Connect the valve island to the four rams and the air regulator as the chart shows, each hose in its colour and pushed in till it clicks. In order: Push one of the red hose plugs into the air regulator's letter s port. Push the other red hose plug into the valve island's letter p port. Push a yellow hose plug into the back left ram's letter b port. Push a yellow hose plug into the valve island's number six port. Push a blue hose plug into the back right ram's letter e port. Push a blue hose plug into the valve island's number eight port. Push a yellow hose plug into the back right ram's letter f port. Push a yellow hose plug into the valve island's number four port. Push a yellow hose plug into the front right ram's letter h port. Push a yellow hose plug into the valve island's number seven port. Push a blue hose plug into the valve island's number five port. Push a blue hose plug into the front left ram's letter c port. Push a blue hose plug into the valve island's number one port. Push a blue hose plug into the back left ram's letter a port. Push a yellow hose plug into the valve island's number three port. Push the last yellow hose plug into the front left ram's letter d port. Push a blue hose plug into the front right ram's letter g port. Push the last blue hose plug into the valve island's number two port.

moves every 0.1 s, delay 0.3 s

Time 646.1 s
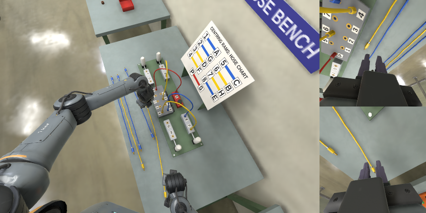C569 R516715226500600495599500489020e573646163 L478715335487598515422499437019e426619292

R492515482487491500500 L503514503513513506500
R494514485487491499500 L503514502513512505500
R495512489488494499500 L502512502512509504500
R497510493489496499500 L501510502511506504500
R499507496490498499500 L501507501509503503500
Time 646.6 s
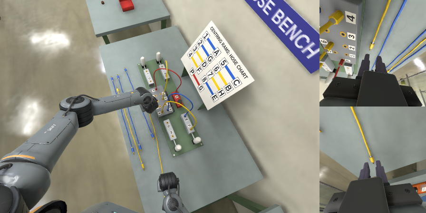C569 R511723214502596472600500507020e561647161 L480723337482590540409499459019e428620290

R499504499493500499500 L501504500507501502500
L500502500504500501500
R500500500499500500500
hold
R500500500
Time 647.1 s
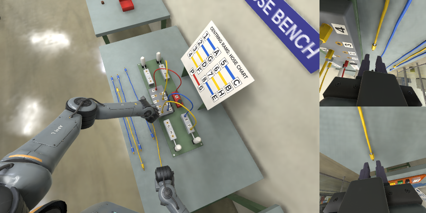C569 R509728210506589454599500513020e553649166 L480728338481580557405500469019e431622289

R500502499 L500501501501500500500
R500509494496500499500 L498508505503500501500
R501516490491500498500 L496516509505500502500
R501519488489500498500 L495519511506500502500
R501518488489500499500 L496519510506500501500
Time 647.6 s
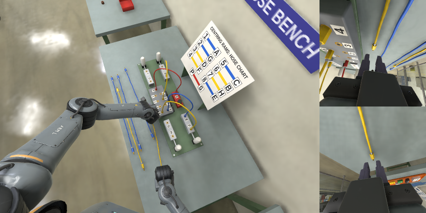C569 R510729210506588453599500513020e553649166 L480728338480579559405500468019e431622289

R501515492492500499500 L497515507505500501500
R500511496495500499500 L499511504503500501500
R500508498497500500500 L500508502
R500506499 L500506500
R500504500 L500504500
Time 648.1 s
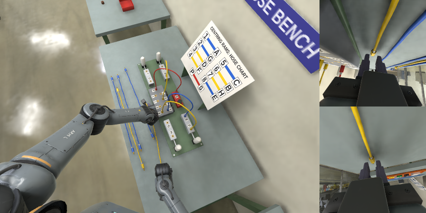C569 R510738204509578438599500513020e544650171 L478738343478572566405500468019e441627285

R500503501 L499503500
R500502501 L499502500
R500501500
hold
R500500500500500500480 L500500500500500500480
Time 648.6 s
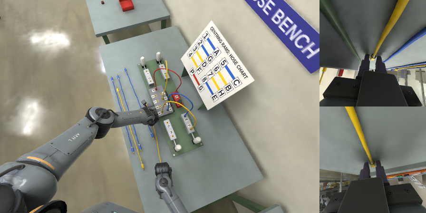C569 R510741204509577436599500514020e542650173 L478741344478571567405500468019e444629282

L500500500
hold
hold
hold
hold
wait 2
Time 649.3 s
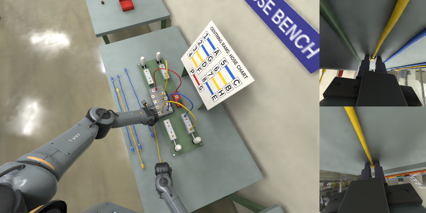C569 R510741204509577436599500514014e542650173 L478741344478571567405500468019e444629282

hold
hold
R501496500505500500500 L500496499496500499500
R501491501510500501500 L499491499491499497500
R502486502514501502500 L498486499486497495500
R504484505516503502500 L497483498484495494500
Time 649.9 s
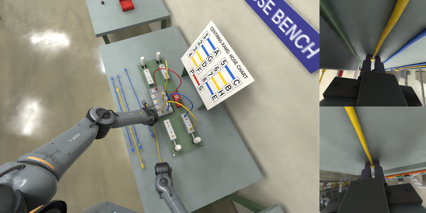C569 R510741204509577436599500514014e542650173 L478741344478571567405500468013e444629282

R505484507516505502500 L497483499484492494500
R504485510515506501500 L496484499486490494500
R504485513515507501500 L495485500487488493500
R504486516514507501500 L495486500487487493500
R504487518514507500500 L496487501487487493500
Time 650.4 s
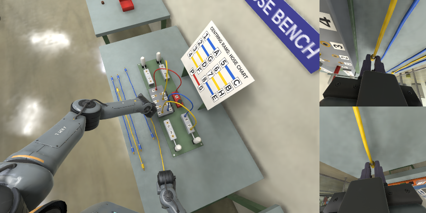C569 R512734206504591458600500509014e552648160 L477734343481587546408500461013e434623289

R504487521514507499500 L497487501488487492500
R504487523514507499500 L497487502488488492500
R504488524514507499500e524500508 L497488503489488492500
R504489526514507499500 L500489503490487491500
R504489528514507498500 L501489503490487490500
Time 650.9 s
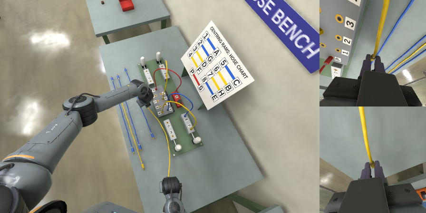C569 R514726215500599484600500496014e562645156 L474726343486597520420501440013e431620291

R502489528514508498500 L502489504490487489500
R503490529514507498500 L503490504491488489500
R503492528513507497500 L505492503492488489500
R503493529513507496500 L505492503492487488500
R502493529514507496500 L507492503493487488500
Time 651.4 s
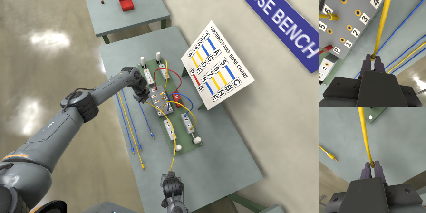C569 R516719229502599510598500481014e575646166 L474719345502600499437500423013e432616294

R502494528514507496500e495504541 L508494502493488488500
R503495527513507495500e488504535 L511496499494488487500
R502495528513507495500e477506515 L513496499495487487500
R500496527513508495500e462509482 L513497497495487487500
R502498525512508494500e459509474 L515498494496488486500
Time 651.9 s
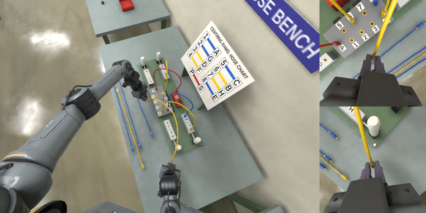C569 R517715245511593535595500468014e579648187 L478715346526596488457500410013e435614295

R503500524512508493500e465506487 L517499492497488486500
R503500526513507493500e469503498 L520499494497487486500
R501500527513507493500e468502501 L522500494498487486500
R500501528512508493500e465501504 L523502492499487487500
R500502529509508494500e462500506 L524503492500485489500
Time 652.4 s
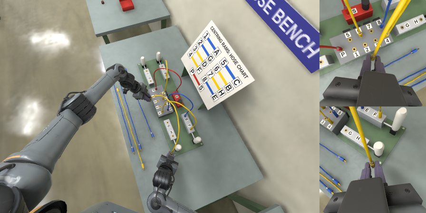C569 R518713260527580553589500455014e562652185 L486714344552585489479500402013e428620291

R502504531506509496500e460497508 L527504496501484491500
R505506529503508498500e464496509 L529506500501485495500
R506508526501506500500e470495509 L529507503500488498500
R508509521500504500500e481496507 L525507504500493500500
R507507515e492498506 L518507503
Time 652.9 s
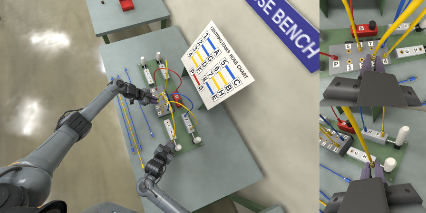C569 R519714276545565562581500442014e542652189 L499715340570571505506500400013e422632277

R504504507 L510504501
hold
hold
hold
hold
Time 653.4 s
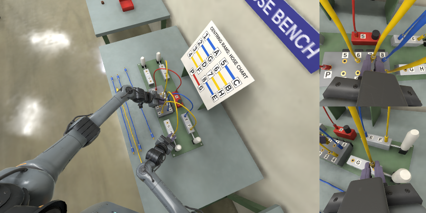C569 R522718286549564559577500436014e533650192 L510718342570570513518500402013e429635275

hold
hold
hold
hold
hold
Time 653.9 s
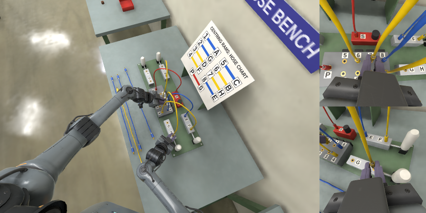C569 R522718286549564559577500436014e533650192 L510718342570570513518500402013e429635275

hold
hold
hold
hold
R500506501 L500506501
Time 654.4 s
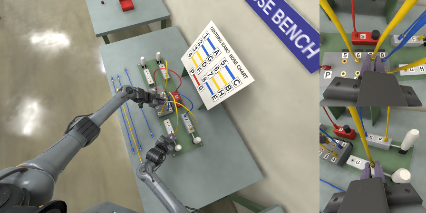C569 R522718286549564559577500436014e533650192 L510718342570570513518500402013e429635275

R500511501e502500507 L501511501
R500512501e504500508 L501512500
R501510501e503500507 L500510500
R500507500e502500504 L499507500
R500505500 L500505500
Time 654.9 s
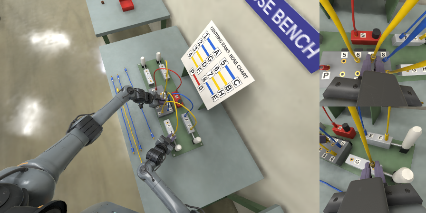C569 R522721286549564559577500436014e533650194 L511721342570570513518500402013e431635276

R500505500 L500505500
R500505500e502500504 L500505500
hold
hold
hold
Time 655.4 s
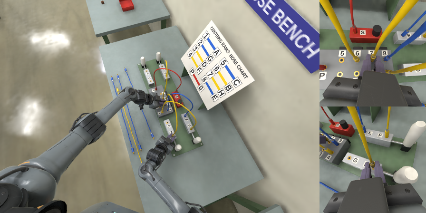C569 R522725286549564559577500436014e534650196 L511725342570570513518500402013e435633278

R499504500 L499505500
R499508499e501500505 L498508500
R499510499e503500506 L498509500
R499509499e502500505 L498509500
R498510499e501500504 L498510500
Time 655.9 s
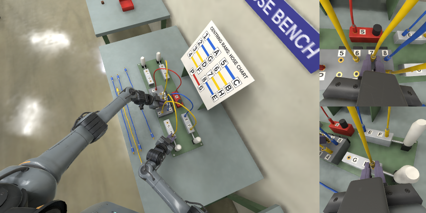C569 R522726286549564559577500436014e534650197 L511726342570570513518500402013e437633278

R498509499e502500504 L497511499
R498508498
R498507498
R499504499 L499504499
R500501500 L499501500
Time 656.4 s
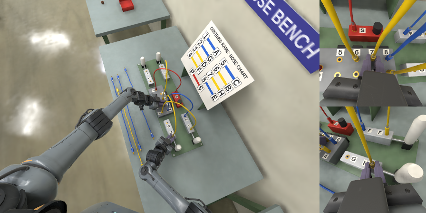C569 R522728286550562560577500436014e534650200 L511728342571569512517500401013e442630281

R500500500 L499500500
R500499501 L500499500500499501500
hold
hold
R500499501500500500514 L500499500500500500514
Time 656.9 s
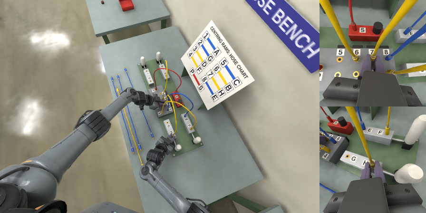C569 R522728286549564559577500437014e536650200 L511728342570570513518500402013e440631280

R500499500500500500506 L500499500500500500506
hold
hold
R499499499 L498498500
R495494493 L492491498
R490487488 L485480497
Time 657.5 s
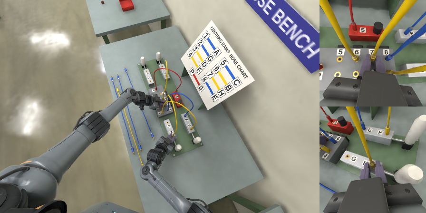C569 R523728287549564559577500437025e536650200 L511728342570570513519500402023e439632279

R487480485 L480467496
R488476488e495500484 L483457497
R493478491e491499483 L489458498
R496482494e491498485 L493464498
R497487496e492499489 L496472499
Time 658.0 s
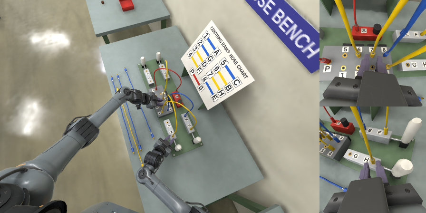C569 R519722282548565559577500437020e536651196 L505719341569571514519500402019e425636273

R498491498e494499493 L497480500
R499495499e497499496 L499490500
L501497500
hold
hold
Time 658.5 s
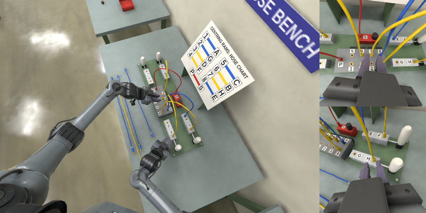C569 R516713279548565559577500437020e532650189 L501701340569571514519501402019e413636270

B500500501
B501499510
B503496527
B505492544
B506490556
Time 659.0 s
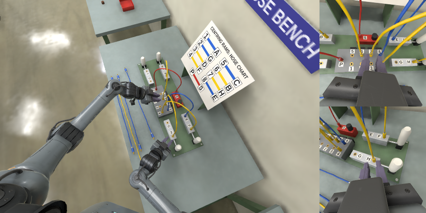C569 R516713279549564559577500437020e532650188 L501701340570570513518500402019e413636270

B506490559
B506491556
B505493544
B503495528
hold
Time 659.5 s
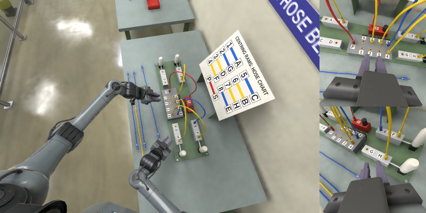C569 R516713279549564559577500436020e531650188 L501701340570570513518500402019e414636271

hold
hold
hold
hold
R500501500 L500501500
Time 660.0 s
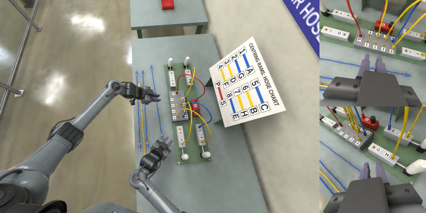C569 R516713279549564559577500437020e532650189 L501701340570570513518500402019e413636270

R500507500e500507500 L500507500e500507500
R500515500e500515500 L500515500e500515500
R500519500e500520500 L500520499e500520500
R500518500e500520500 L500518500e499520500
R500513500e500515500 L500513500e499515500
hold
